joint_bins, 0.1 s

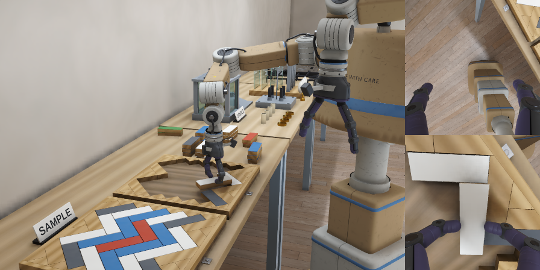R joints 83 38 -104 84 -70 -4 56, 413 -318 49, 0 0 -100, 17 99 0, 32, tips 0 -25 130, 0 24 131. L joints 131 7 -124 77 -72 45 -115, 442 167 330, 0 0 -100, 0 -100 0, 126, tips 0 75 146, 0 -74 147. Torso joints 570. Base. Camera 1218 794 638, -54 -79 -30, -82 57 -1

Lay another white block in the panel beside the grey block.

127 128 128 127 129 128 127 36 128 128 128 128 128 128 128 128 128 128 128 128 128 255 128 128 128 128 128 128 128 128 128 128
